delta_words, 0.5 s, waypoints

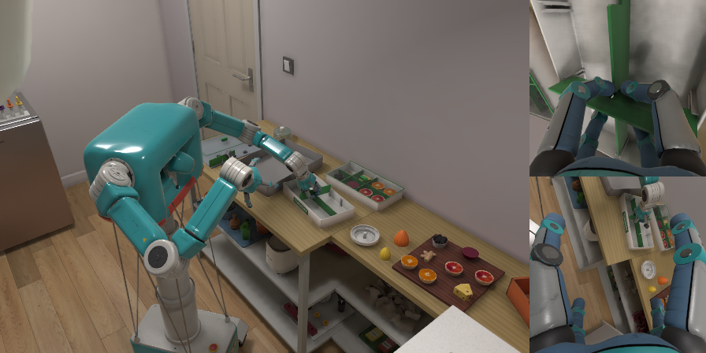R -56 762 1152, 18 64 75, 97 4 -26, 126, tips 0 -73 123, 72 0 123, 0 72 123, -72 0 123. L 185 1121 1596, 40 89 21, -26 33 -91, 15, tips 0 14 123, 13 0 122, 0 -15 124, -14 0 123. Base. Camera 1172, -2 54 84, 100 3 0

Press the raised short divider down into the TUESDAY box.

R right 2 tipaway 0 L left 3 down 7 cw 1 tipleft 1 close 1t500500500i505500505m500501499 B500500500
